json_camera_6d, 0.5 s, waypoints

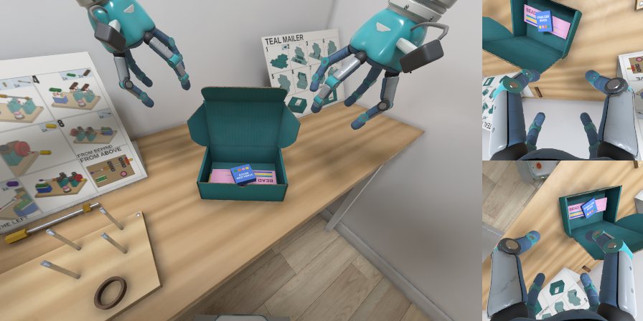R 168 -103 307, -28 59 76, -49 -77 41, 90, tips 0 -52 123, 52 0 123, 0 52 123, -52 0 123. L -148 -151 333, 27 50 82, -41 83 -37, 90, tips 0 52 123, 52 0 123, 0 -52 123, -52 0 123. Base. Head 1 43. Camera 1168, 0 -73 -69
{"right": {"position": [0.168, -0.103, 0.307], "rotation": [-0.823, 0.257, -0.506, -0.492, -0.767, 0.411], "gripper": 0.090, "thumb": [0.000, -0.052, 0.123], "index": [0.052, 0.000, 0.123], "middle": [0.000, 0.052, 0.123], "ring": [-0.052, 0.000, 0.123]}, "left": {"position": [-0.148, -0.151, 0.333], "rotation": [0.870, 0.234, -0.433, -0.410, 0.831, -0.375], "gripper": 0.090, "thumb": [0.000, 0.052, 0.123], "index": [0.052, 0.000, 0.123], "middle": [0.000, -0.052, 0.123], "ring": [-0.052, 0.000, 0.123]}, "base": [0.000, 0.000, 0.000], "head": [0.014, 0.755]}

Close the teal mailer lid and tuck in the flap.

{"right": {"position": [0.157, -0.180, 0.369], "rotation": [-0.924, 0.003, -0.382, -0.255, -0.751, 0.610], "gripper": 0.090, "thumb": [0.000, -0.052, 0.123], "index": [0.052, 0.000, 0.123], "middle": [0.000, 0.052, 0.123], "ring": [-0.052, 0.000, 0.123]}, "left": {"position": [-0.116, -0.184, 0.388], "rotation": [0.925, 0.011, -0.381, -0.268, 0.730, -0.629], "gripper": 0.090, "thumb": [0.000, 0.052, 0.123], "index": [0.052, 0.000, 0.123], "middle": [0.000, -0.053, 0.123], "ring": [-0.051, 0.000, 0.123]}, "base": [0.000, 0.000, 0.000], "head": [0.012, 0.754]}
